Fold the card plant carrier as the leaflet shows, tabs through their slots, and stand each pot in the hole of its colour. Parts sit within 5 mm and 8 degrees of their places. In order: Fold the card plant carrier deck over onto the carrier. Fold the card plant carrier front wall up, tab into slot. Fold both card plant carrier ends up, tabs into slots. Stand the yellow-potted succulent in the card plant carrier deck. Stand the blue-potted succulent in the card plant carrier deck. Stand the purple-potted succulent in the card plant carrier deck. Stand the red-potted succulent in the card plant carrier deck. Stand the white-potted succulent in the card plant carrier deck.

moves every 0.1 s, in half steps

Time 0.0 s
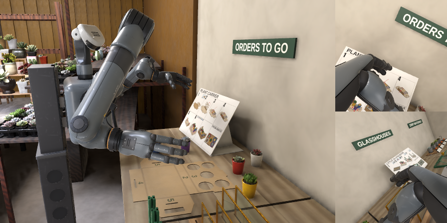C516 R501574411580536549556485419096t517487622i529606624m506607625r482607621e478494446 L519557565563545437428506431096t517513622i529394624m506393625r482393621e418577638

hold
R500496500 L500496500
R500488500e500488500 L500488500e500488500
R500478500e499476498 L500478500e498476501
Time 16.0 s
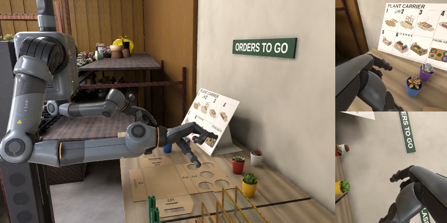C516 R534587432580553473557444560071t517487622i529605623m506544575r487540567e392578419 L476607547548583472456495410071t517513622i529395624m506456575r487460567e358583566

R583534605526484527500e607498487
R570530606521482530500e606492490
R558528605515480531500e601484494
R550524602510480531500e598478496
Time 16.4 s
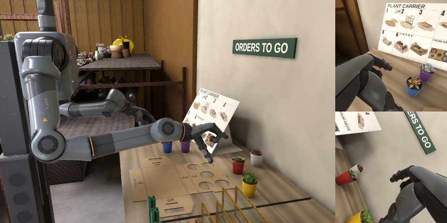C516 R546595452570570490561448560071t517487622i529605623m506544575r487540567e413577418 L476607547548583472456495410071t517513622i529395624m506456575r487460567e358583566

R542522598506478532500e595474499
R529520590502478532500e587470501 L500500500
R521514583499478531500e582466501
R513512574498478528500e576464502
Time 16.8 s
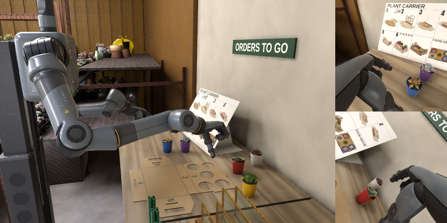C516 R553601474550587502562463569071t517487622i529605623m506544575r487540567e432572418 L476607547548583472456495410071t517513622i529395624m506456575r487460567e358583566

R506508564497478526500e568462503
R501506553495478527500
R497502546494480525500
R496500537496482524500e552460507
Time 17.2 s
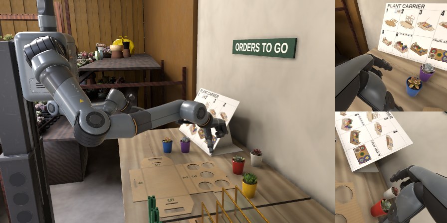C516 R552603485532595505557477579071t517487622i529605623m506544575r487540567e446564420 L476607547548583472456495410071t517513622i529395624m506456575r487460567e358583566

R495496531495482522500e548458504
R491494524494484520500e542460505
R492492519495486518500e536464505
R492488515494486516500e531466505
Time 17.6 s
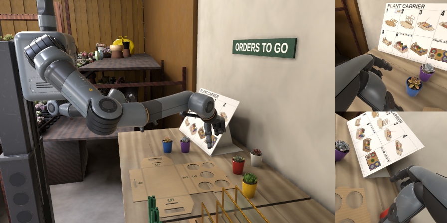C516 R550602490517599503550489586071t517487622i529605623m506544575r487540567e455555421 L476607547548583472456495410071t517513622i529395624m506456575r487460567e358583566

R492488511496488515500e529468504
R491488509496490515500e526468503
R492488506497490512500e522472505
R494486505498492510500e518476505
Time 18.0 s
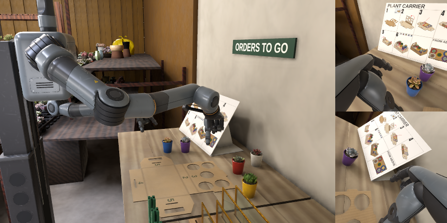C516 R548600491507600502544496590071t517487622i529605623m506544575r487540567e460548422 L476607547548583472456495410071t517513622i529395624m506456575r487460567e358583566

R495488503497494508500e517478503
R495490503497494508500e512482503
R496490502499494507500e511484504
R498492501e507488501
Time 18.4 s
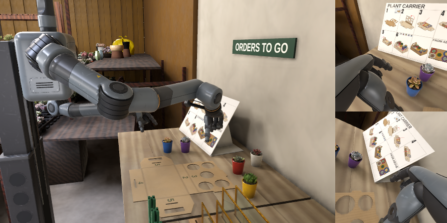C516 R546598492501600500540499592071t517487622i529605623m506544575r487540567e463544422 L476607547548583472456495410071t517513622i529395624m506456575r487460567e358583566

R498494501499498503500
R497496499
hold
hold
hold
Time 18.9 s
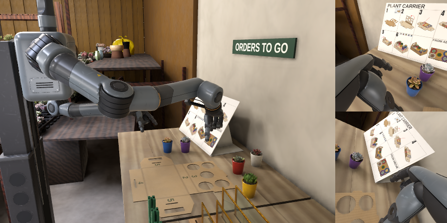C516 R546597492500600500539500592071t517487622i529605623m506544575r487540567e464543422 L476607547548583472456495410071t517513622i529395624m506456575r487460567e358583566

R500524500t500505501i499490501 L505504482500508500500t500498501i500501501
R500550500t500510502i499484501 L513510463500520500500
R499574503t500511501i499485496 L519516447500528500500
R501586502t500511499i499487489 L523518436501534502500
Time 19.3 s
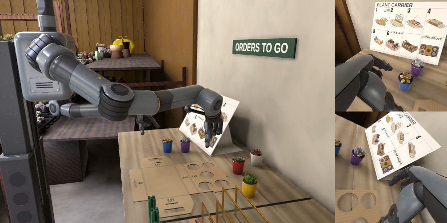C516 R546604492500600500539500592057t517494624i528592624m506544575r487540567e463547425 L477608542546583467448495415069t517511622i529396624m506456575r487460567e361584567

R500592500t500511494i499488486 L524518429499536503500e539506517
R500590500t500513487i499491490 L524520429499536503500e542504520
R498578501t500512486i500496495 L523522432501538502500e543504515
R498558501t500507495i500499499m500500499 L523522432500538500500e545504512
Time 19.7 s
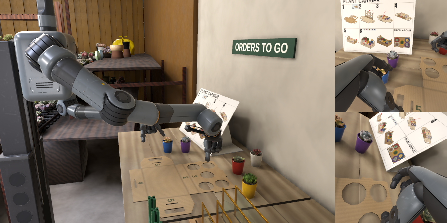C516 R546623492500600500539500592033t517511615i527577610m506544575r487540567e463552433 L482612526534584457427495432068t517511623i529396624m506456575r487460567e370585570

R500532500t500507500i499491497m500500497r500500498 L523522432500536500500e549504510
Rt500502498i500499500m500500499r500500499 L523524432501536502500e555500509
Rt500502498i500497499 L523528432499536503500e557498508
Rt500499497i500504501m500500502r500500501 L523532436498536501500
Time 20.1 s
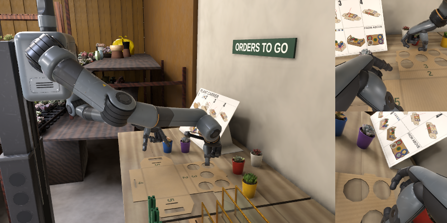C516 R546629492500600500539500592024t517518610i526572608m506544574r487540566e463554435 L487618510520584450411494455068t517511623i529396624m506456575r487460567e381585572

Rt500499498m500500501 L519532451500530500500
L513530467500524500500
L506520484
L501506497500504500500
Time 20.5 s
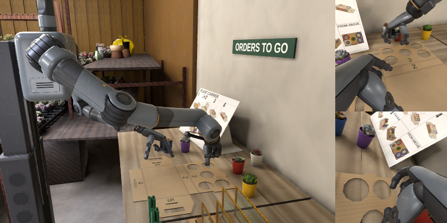C516 R546629492500600500539500592026t517517608i527575609m506544575r487540567e463554435 L490625500509584447404494474068t517511623i529396624m506456575r487460567e389584573

hold
hold
hold
hold
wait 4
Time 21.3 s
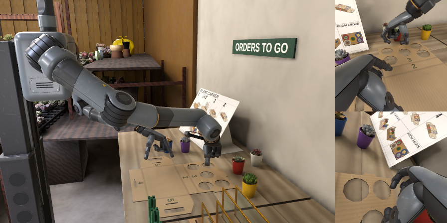C516 R546629492500600500539500592026t517517608i527575609m506544575r487540567e463554435 L490625500509584447404494474068t517511623i529396624m506456575r487460567e389584573

R497514499
R496528497
R494540496500498500500
R494546496
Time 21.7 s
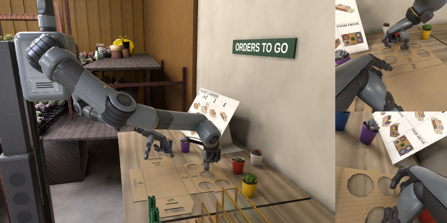C516 R545635491500600500538500592026t517517608i527575609m506544575r487540567e462555437 L490625500509584447404494474068t517511623i529396624m506456575r487460567e389584573

R495542498
R498530501
R500514500
R499508498
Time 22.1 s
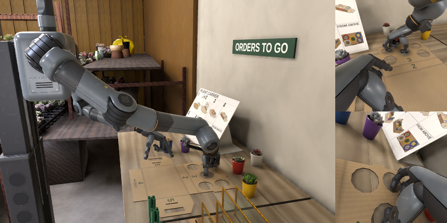C516 R545640491500600500538499592026t517517607i527575609m506544575r487540567e462556442 L490625500509584447404494474068t517511623i529396624m506456575r487460567e389584573

hold
L502502499
Ri500501501
hold
Rt499499501
hold
Ri500502501
Rt499499502
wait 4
Rt500505500i500495500
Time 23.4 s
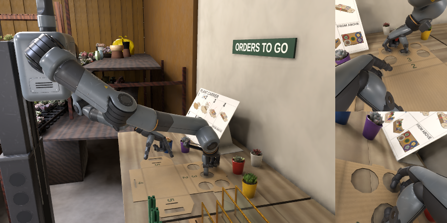C516 R545640491500600500538500592026t517517608i527576609m506544575r487540567e463556442 L490625500509584447404494474068t517511623i529396624m506456575r487460567e389584573

hold
Ri500495500
Ri500495500
Ri500495500
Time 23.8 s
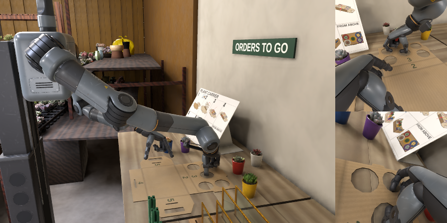C516 R545640491500600500538500592019t517521607i526569609m506544575r487540567e463556442 L490625500509584447404494474068t517511623i529396624m506456575r487460567e389584573

Rt500503500i500495500
Ri500495500
Rt500504501i500496501
Rt500504501i500496501
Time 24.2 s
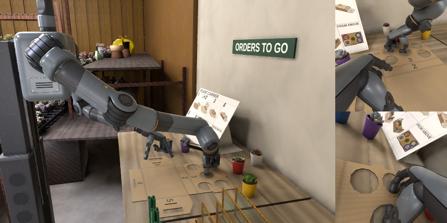C516 R545640491500600500538500592014t517523607i525564609m506544575r487540567e463556442 L490625500509584447404494474068t517511623i529396624m506456575r487460567e389584573

Rt500504501i500495500
Rt500501501i500497500
Rt500503499i500496498m500500499r500500499
Rt500503499m500500498r500500498
Rm500500497r500500497
hold
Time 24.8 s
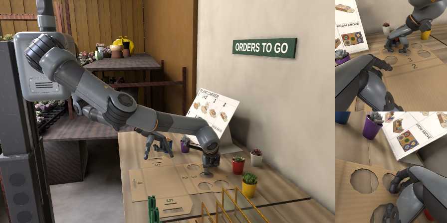C516 R545640491500600500538500592012t518525607i525564609m506544573r487540565e462556442 L490625500509584447404494474068t517511623i529396624m506456575r487460567e389584573

hold
hold
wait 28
R484502499500498500500 L475510499
R464496495 L449516495
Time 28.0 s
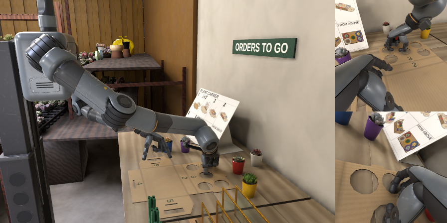C516 R543640491500600500538500593012t517526608i525564609m506544572r487540564e462557440 L486626500509584447404494474068t517511623i529396624m506456575r487460567e387585573

R449496491e469510430 L438512491
R442496490 L441502488
R447498492500498500500 L448500487
R458500495t501503498i500494497m500500498r500501499 L458502491e471500505
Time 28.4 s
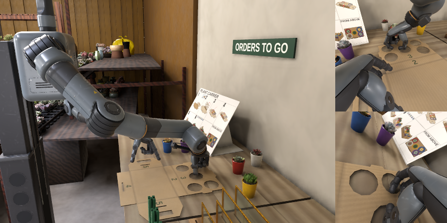C516 R533640489500600500537500593011t517526608i525563609m506544572r487540564e455559426 L475627498509584447404494474068t517511623i529396624m506456575r487460567e376585573

R477500498t501505498i499492497r500501498 L479502497
hold
Rt501506497i499491496m500500498
hold
Rt501508496i499490495r500500499
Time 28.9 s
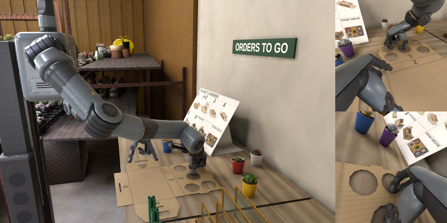C516 R530640489500600500537500593011t517526608i525563610m506544569r487541562e453559423 L473627498509584447404494474068t517511623i529396624m506456575r487460567e375585574

hold
Rt502509496i499489495m500500499r500500498
hold
Rt502510495i499488494m500500498r500501499
hold
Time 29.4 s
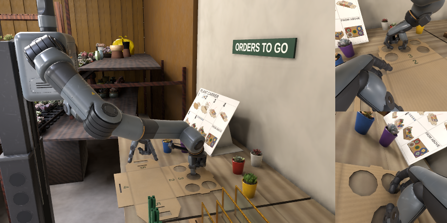C516 R530640489500600500537500593011t516526608i525563610m506544567r487541560e453559423 L473627498509584447404494474068t517511623i529396624m506456575r487460567e375585574

R498500501t503512495i499487493r500501499 L496508497500498500500
R496500500 L494520492500496500500
R495500498t503513494i499486492m500501499r500500499 L491528486500494500500
R494500496 L491530486500494500500
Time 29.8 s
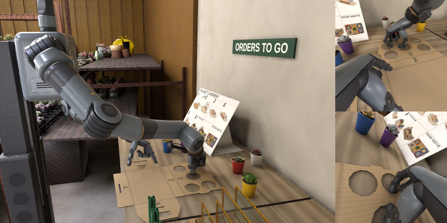C516 R529640489500600500537500593011t516526608i525563610m506544566r487542559e452559423 L472630496510584447404494472068t517511623i529396624m506456575r487460567e373585571

Rt503514493i499485491m500500498r500500499 L496530491
L499530498500498500500
Rt504515493i499484491m500500499r500501499 L500528500
L500528500
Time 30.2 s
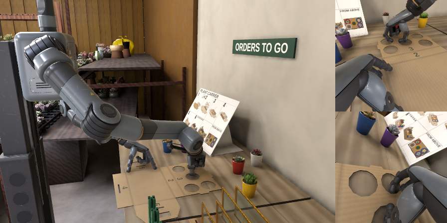C516 R529640488500600500537500593011t516526608i525563610m506544564r486543558e452559422 L471637495511584447405494470069t517511622i529396624m506456575r487460567e372586568

R500496500501500497500 L498522501
R498492501502500495500 L496522502
R497486499505500487500 Li500501500
R495478498506500480500
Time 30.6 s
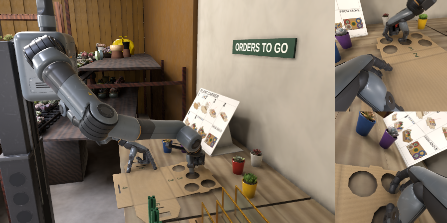C516 R529638489506600501537497593011t516526608i525563610m506545564r486543557e450559420 L472637495513583446405495470070t518513622i529396624m506456575r487460567e372586568

R491468495509500472500 Lt498498500
R488460494511500466500 Lt497497501
R483458492512500464500
R481458491511500462500
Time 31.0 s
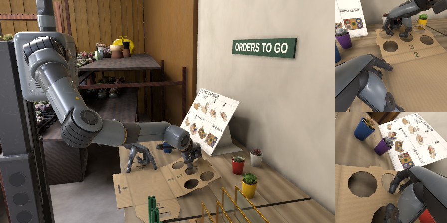C516 R527629488530595508534481592011t516526609i525563610m506545564r486543557e440561410 L472637495513583446405495470070t518513622i529396624m506456575r487460567e372586568

R477458493511500462500 Lt497496501
R474460492511500462500 Lt496496501i500502501
R471462489511500462500
R470464488511500462500 Li500502500
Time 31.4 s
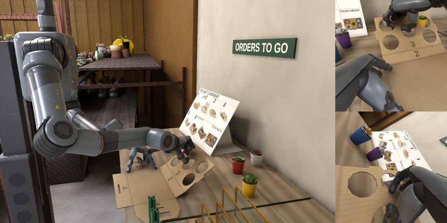C516 R523621487552584515527467590011t516526609i525563610m506545564r486543557e423567406 L472637495512583446405495470070t518512622i529396624m506456575r487460567e372586568

R467468487511500462500 Lt496496501i500502500
R465470488511502462500
R465474486509502463500 Li500504501
R463476487509502463500 Lt496495501i499506502
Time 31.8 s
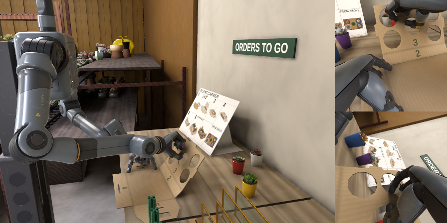C516 R515613485576562521514453587011t516526609i525563610m506545564r486543557e406571406 L472637494512583446405495470070t517512622i529395623m506456575r487460567e372586568

R462480485509500463500 Li499508502
R462484485510500464500 Li499509502
R462486485509502467500 Li499511502
R463488487509502472500 Lt497493502i499512503
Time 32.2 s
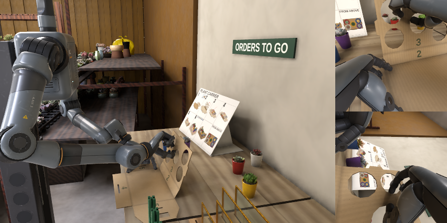C516 R507608483589538525500444583011t516526609i525563610m506545564r486543557e395572407 L472637494512583446405495471071t517513622i529397624m506456575r487460567e372586568

R486496493504500489500 Lt497493502i499514503
R517502503497500512500 Lt497492502i499515504
R538510511492500530500
R548516513491498537500 Lt497492502
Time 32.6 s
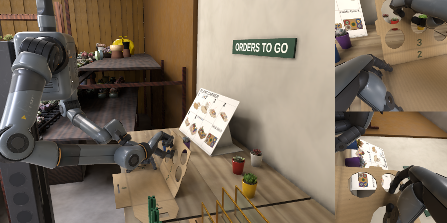C516 R508609483588542524503445584011t516526609i525563610m506545564r486543557e396572407 L472637494513583446405495470070t517513622i529398625m506456575r487460567e372586568

R546520514489498538500 Lt497491502
R544522513489500538500
R540524514489500538500 Lt497490502
R538528515489498538500
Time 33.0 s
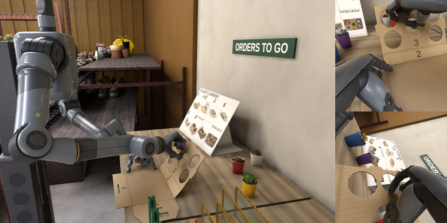C516 R516614485574564520516454587011t516526609i525563610m506545564r486543557e410570406 L472637494513583446405495470070t517514622i529399625m506456575r487460567e372586568

R535532512489498538500t505516492m500500499r500500499 L495512503t497489503
R532534511489500538500e578476501 L496498502
R529536510491500537500e577474508 L508488503t498490502i499512502
R527534510490500536500 L522482505i499507501
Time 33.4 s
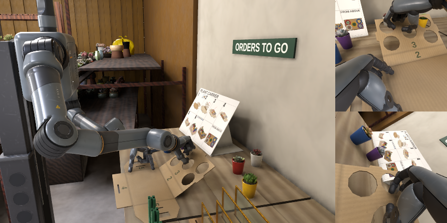C516 R524622487549586514528469591011t517526609i525563610m506545563r486543556e428565406 L472636495512584447405494470055t514504624i527409627m506456575r487460567e373586568

R524536509488500536500 L543482506t501504499i500496499
R520540506489500538500 L556490507500502500500t502508499i501488498e560500514
R520542504489500538500 L545502507t502508498i501487497e557498522
R518544505489498538500 L520516506e533496518
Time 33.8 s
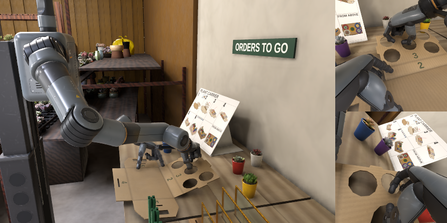C516 R528632488523597506535486592011t517526609i525563610m506545563r486543556e444558411 L482634496511584447405494471065t516509623i528400625m506456575r487460567e383586570

R512540506491498533500 L504526503e512498506
R506534504491500528500 L498532501t500501500i500496499e503500496
R501522502493500519500 L496528500
R499510503497500508500 L498524501i501495498
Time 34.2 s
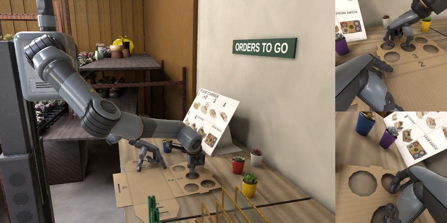C516 R529638488503600501537499593011t517526609i525563610m506545563r486543556e453557420 L482637496512583446404495471068t518512622i529399625m506456575r487460567e384585571

L498522501
Li500495498
hold
R498500501501500497500 L497520499t498498500i501494498
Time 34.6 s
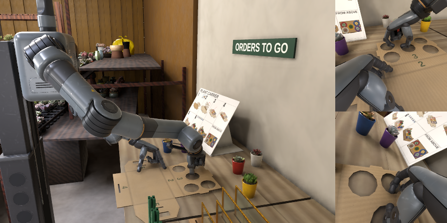C516 R529639488502600500537499593011t517526609i525563610m506545563r486543556e454557421 L483637496512583446404495471068t518512622i529399625m506456575r487460567e384585571

R496496500503500492500 L501520497
R496488500505500482500 Lt497498501i501493498
R493480499507500477500 L498520496502498504500
R489474496510500469500 Lt497495501
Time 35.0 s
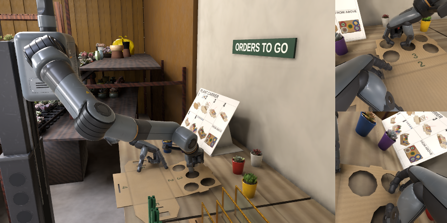C516 R529635488515599504536491593011t517526609i525563610m506545563r486543556e450557416 L483637496512583446404495471072t517513622i529394623m506456575r487460567e385585571

R485472496512500464500 L497520499t499493502i500504501
R482470495511500462500 Lt500489503i499511503m500500497r500500498
R480470494511500462500 Lt500488503i499513504r500500497
R478470495513500461500 Lt500491502i499510503m500500497r500500497
